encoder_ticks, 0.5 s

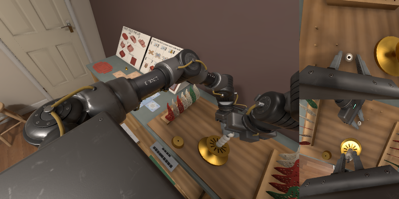R joints 124 2 -116 115 -52 7 -6, 470 -6 195, 23 12 -97, 47 -88 0, 23. L joints 91 1 -130 55 -25 44 -119, 625 -13 30, -16 -52 -84, -96 29 0, 42. Torso joints 757. Base. Camera 107 58 594, 48 50 -72, 72 -69 0
3463,2071,725,3353,1455,2124,1980,23,3088,2063,570,2668,1760,2551,689,42,757,0,0,2048

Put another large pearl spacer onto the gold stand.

3448,2066,716,3355,1460,2104,1981,0,3084,2060,567,2661,1761,2554,688,42,758,0,0,2048
